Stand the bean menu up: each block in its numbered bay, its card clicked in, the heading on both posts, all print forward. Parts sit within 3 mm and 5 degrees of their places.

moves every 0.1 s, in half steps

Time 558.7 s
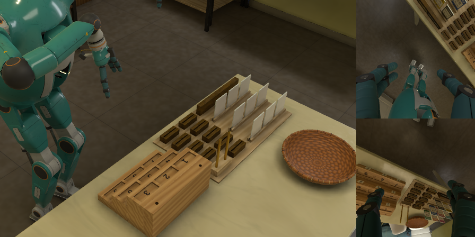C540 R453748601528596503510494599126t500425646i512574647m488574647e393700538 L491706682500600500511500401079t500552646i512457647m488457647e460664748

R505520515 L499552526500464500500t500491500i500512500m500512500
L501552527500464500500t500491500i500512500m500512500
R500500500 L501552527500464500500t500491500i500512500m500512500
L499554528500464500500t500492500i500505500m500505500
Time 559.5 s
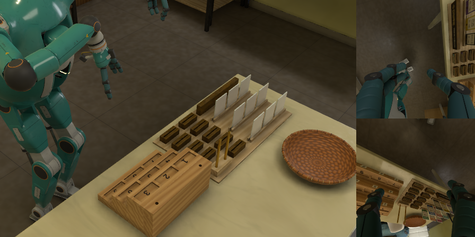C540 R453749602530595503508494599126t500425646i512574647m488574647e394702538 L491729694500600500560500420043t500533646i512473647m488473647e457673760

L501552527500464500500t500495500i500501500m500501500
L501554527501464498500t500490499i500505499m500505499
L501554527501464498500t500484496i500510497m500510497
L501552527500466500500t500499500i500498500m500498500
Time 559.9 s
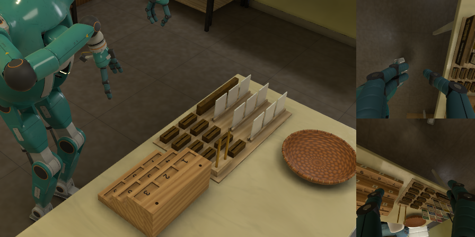C540 R453749602530595503508494599126t500425646i512574647m488574647e394702538 L491741700501600500579500439024t500521643i512480645m488480645e455677765

L500548524500466500500t500504501
L499546523500468500500
L500536518500476500500t500504501
L500524513500484500500
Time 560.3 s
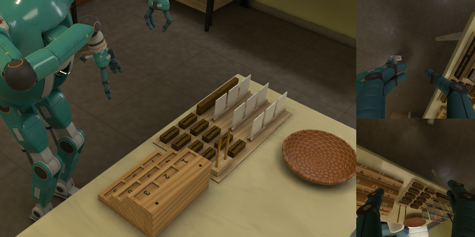C540 R453749602530595503508494599126t500425646i512574647m488574647e394702538 L491750704500600500590500456036t500527645i512474646m488474646e454680768

L500512506
L500504500500498500500
L500500500
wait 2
R489494482500492497500
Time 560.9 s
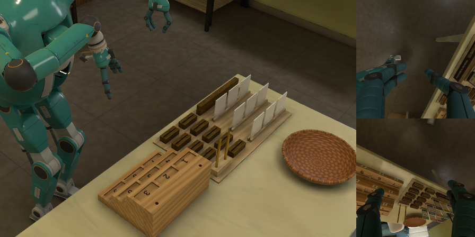C540 R453749602530595503508494599126t500425646i512574647m488574647e394702538 L491751705500600500591500458036t500527645i512474646m488474646e454681768

R474488459501486496500
R458482435500480494500
R448478419501474493500
R444476412499470492500
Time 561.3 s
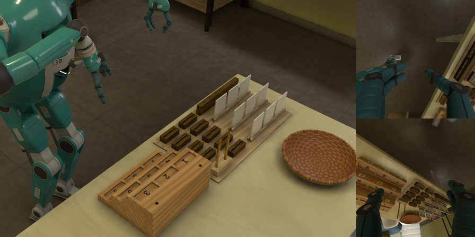C540 R445746590533594508494494600126t500425646i512574647m488574647e376700530 L491751704500600500591500458036t500527645i512474646m488474646e454681768

R442474411499470492500
R442474411499470492500
R440474410499468492500
R440474410499468492500
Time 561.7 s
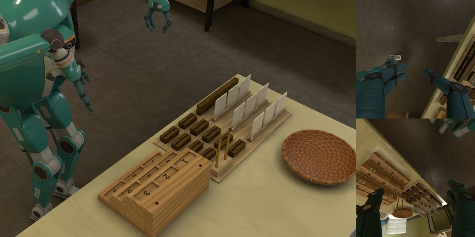C540 R433740571537592516471495596126t500425646i512574647m488574647e345693527 L491751704500600500591500458036t500527645i512474646m488474646e454681768

R440474410499470492500
R442474411499470492500
R442474411498468493500
R445476413498470493500
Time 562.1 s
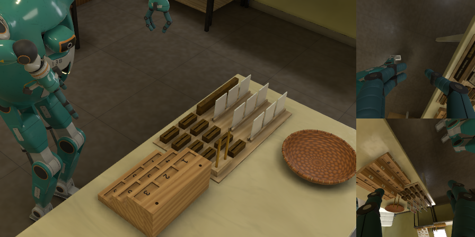C540 R421735552538589524451498587126t500425646i512574647m488574647e324683535 L491751705500600500591500458036t500527645i512474646m488474646e454681768

R449480422500472494500
R461484441500478494500
R474490459498484496500e486500507
R487494478
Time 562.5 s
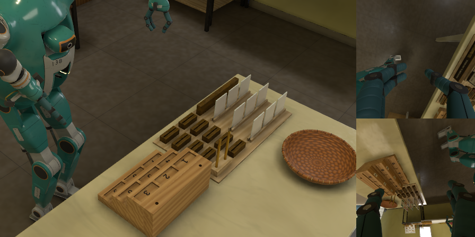C540 R413731539538588529438500579126t500425646i512574647m488574647e318679539 L491751704500600500591500458036t500527645i512474646m488474646e454681768

R495498493500498500500
R498500499
hold
hold
B502499499
